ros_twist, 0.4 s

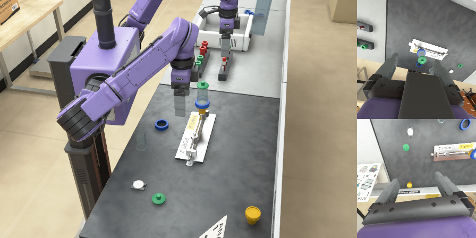R 367 -324 375, 0 0 -100, 0 100 0, 94. L 478 78 350, 0 0 -100, 0 -100 0, 94. Base. Camera 486 -1217 1016, -11 78 -62, 99 13 -2

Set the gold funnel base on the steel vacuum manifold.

right_twist: {linear: {x: 0.019, y: -0.011, z: -0.007}, angular: {x: 0.00, y: 0.00, z: 0.11}}
right_gripper: {position: 0.063}
left_twist: {linear: {x: 0.000, y: 0.000, z: 0.000}, angular: {x: 0.00, y: 0.00, z: 0.00}}
left_gripper: {position: 0.094}
cmd_vel: {linear: {x: 0.000, y: 0.000}, angular: {z: 0.000}}
